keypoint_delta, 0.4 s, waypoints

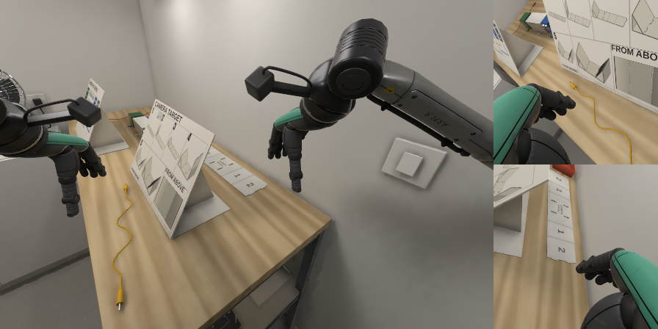R 79 206 338, 0 100 0, -23 0 97, 96, tips 15 -12 123, 21 106 124, 4 106 125, -13 107 122, -28 104 102. L -297 247 310, 0 100 0, 23 0 -97, 96, tips 15 12 123, 21 -106 124, 4 -106 125, -13 -107 122, -28 -104 102. Base. Camera 455, 2 51 86, 100 -3 0

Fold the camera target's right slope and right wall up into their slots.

R500500500 L500500500 B508510510
